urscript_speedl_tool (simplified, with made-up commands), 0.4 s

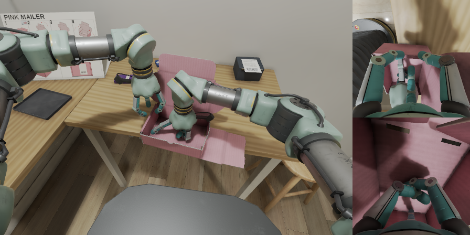R 25 544 387, 2 100 0, -58 1 -82, 88, tips 0 29 101, -12 -7 121, -98 57 126. L -95 446 438, 2 100 0, -29 1 96, 34, tips 0 25 146, 22 -12 147, -22 -13 146. Base. Head 8 48. Camera 1340, 0 75 66, 100 0 0

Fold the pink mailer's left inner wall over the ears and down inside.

right: speedl(in_tool([0.000, 0.000, 0.000, 0.00, 0.00, 0.00]), a=5)
right: rq_move(102)
right: set_thumb([0.000, 0.000, 0.000])
right: set_index([0.000, 0.000, 0.000])
right: set_middle([0.000, 0.000, 0.000])
left: speedl(in_tool([-0.012, -0.029, -0.001, -0.03, 0.03, 0.17]), a=5)
left: rq_move(218)
left: set_thumb([0.000, -0.014, 0.000])
left: set_index([-0.017, 0.010, -0.002])
left: set_middle([0.014, 0.008, 0.000])
set_base([0.000, 0.000, 0.000])
set_head([0.00, 0.00])
